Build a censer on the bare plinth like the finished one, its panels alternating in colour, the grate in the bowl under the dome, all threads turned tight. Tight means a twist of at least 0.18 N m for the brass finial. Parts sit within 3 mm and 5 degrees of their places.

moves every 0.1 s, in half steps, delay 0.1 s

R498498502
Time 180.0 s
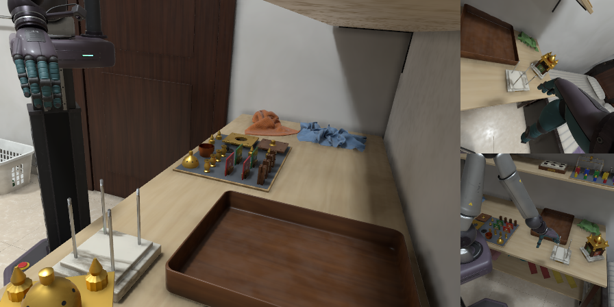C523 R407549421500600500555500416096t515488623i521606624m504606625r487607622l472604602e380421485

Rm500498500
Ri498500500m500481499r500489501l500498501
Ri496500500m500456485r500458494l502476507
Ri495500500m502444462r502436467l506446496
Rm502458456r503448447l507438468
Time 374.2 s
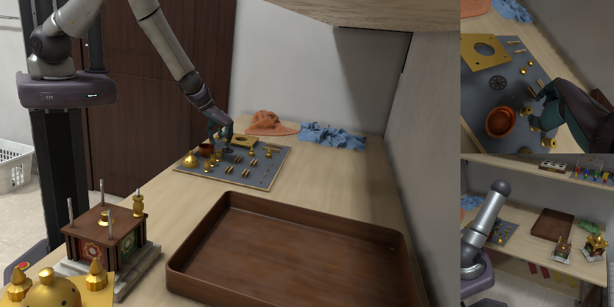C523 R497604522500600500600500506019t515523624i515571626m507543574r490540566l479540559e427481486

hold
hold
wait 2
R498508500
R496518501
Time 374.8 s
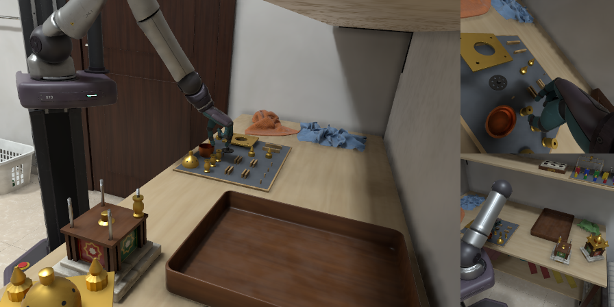C523 R497604522500600500600500506019t515523624i515571626m507543574r490540566l479540559e427482485

R496528501
R496530501
R498530500
R498526500
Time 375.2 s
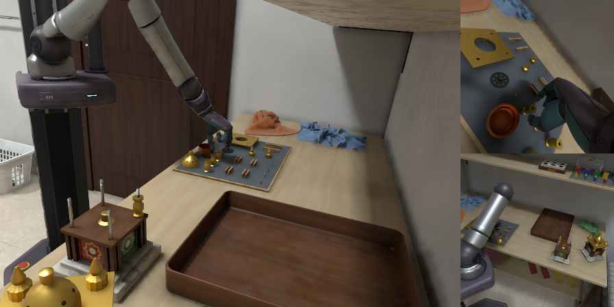C523 R497609521500600500600500506019t515523624i515571626m507543574r490540566l479540559e429485484

R498518502
hold
hold
hold
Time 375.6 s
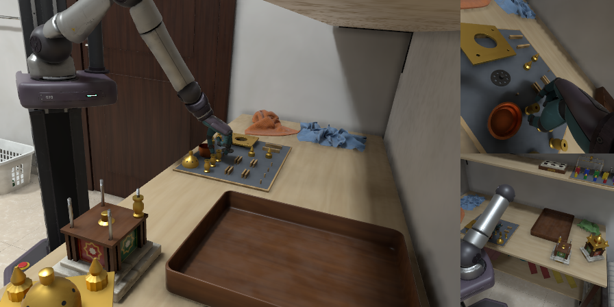C523 R497612522500600500600500506019t515523624i515571626m507543574r490540566l479540559e430489482

Rt500504500i500495500
hold
Rt500504500i500495500
Rt500504500i500494500
Ri500495500
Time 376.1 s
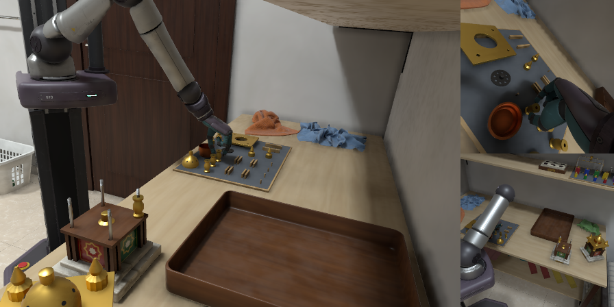C523 R497612522500600500600500506013t515527624i515566626m507543574r490540566l479540559e430489482

Rt499503500i500494500
Rt500504500i501494500
Rt500499500i500497500
Rt501504499i501495498
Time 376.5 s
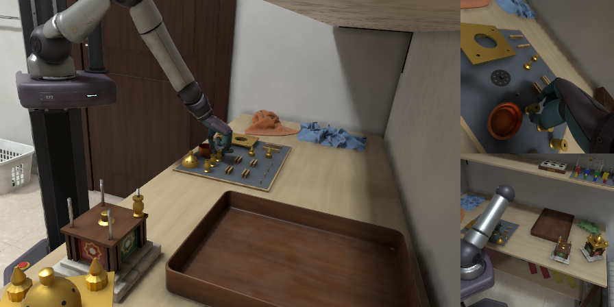C523 R497612522500600500600500506008t515529624i515561626m507543574r490540566l479540559e430489482

Rt501509498i501492497m500500497r500500497l500500498
Rt501513497i501490496
Rm500500497r500500497l501500497
R498496500t501512497i502489497m500500497r500500497
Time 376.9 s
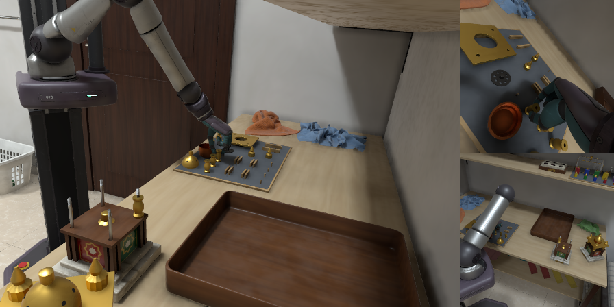C523 R497612522500600500600500506007t515530624i516559625m507543571r490540563l479540557e430489482

R498482500m500500497r500500497l501501498
R498468500m500500497r500500497l500500498
R496456501
R496456501m500500497r500500497l500500498
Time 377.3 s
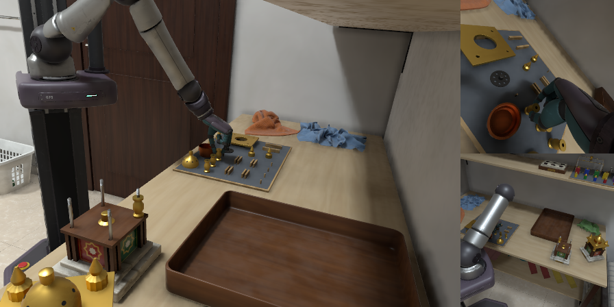C523 R497609522500600500600500506007t515530624i516559626m507544568r490540560l479540555e429485484

R498468500
hold
Rm500500497r500501498l500501498
hold
